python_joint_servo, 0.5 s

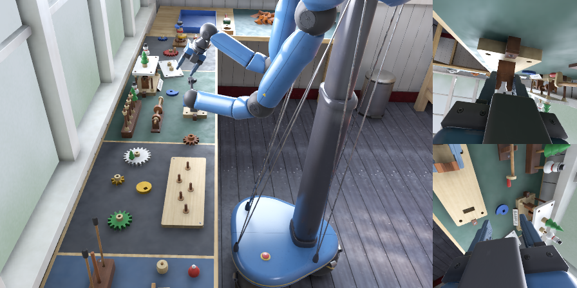R joints 17 -3 120 0 -87 -109, 488 -342 993, 48 -14 -87, 88 7 47, 60. L joints -36 16 64 55 -55 103, 436 -226 884, -1 -82 -57, 100 -1 0, 35. Torso joints 776. Base. Camera 367 1290 1774, -2 -80 -59, -100 0 3
right.servo_j([0.304, -0.056, 2.098, 0.005, -1.521, -1.909])
right.gripper.move(0.060)
left.servo_j([-0.627, 0.274, 1.125, 0.953, -0.966, 1.797])
left.gripper.move(0.035)
torso.move(0.776)
base.move(0.000, 0.000, 0.000)

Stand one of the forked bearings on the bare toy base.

right.servo_j([0.346, -0.045, 2.084, -0.006, -1.535, -1.938])
left.servo_j([-0.628, 0.275, 1.111, 0.953, -0.955, 1.784])
left.gripper.move(0.050)
